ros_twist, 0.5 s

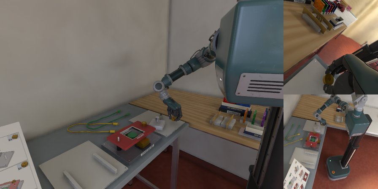R 260 -398 43, 0 -1 -100, -98 19 0, 22, tips 14 25 125, 25 62 126, 7 63 125, -10 41 58, -21 40 52. Base. Camera 185 488 477, 29 -91 -31, -95 -30 -1

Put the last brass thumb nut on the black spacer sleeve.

twist: {linear: {x: 0.144, y: 0.222, z: 0.086}, angular: {x: -0.01, y: 0.00, z: -0.14}}
gripper: {position: 0.006}
thumb: {thumb_x: 0.001, thumb_y: 0.010, thumb_z: -0.006}
index: {index_x: -0.002, index_y: -0.005, index_z: -0.004}
middle: {middle_x: -0.001, middle_y: -0.005, middle_z: -0.003}
ring: {ring_x: -0.002, ring_y: 0.003, ring_z: -0.003}
little: {little_x: 0.000, little_y: 0.000, little_z: 0.000}
cmd_vel: {linear: {x: 0.000, y: 0.000}, angular: {z: 0.000}}
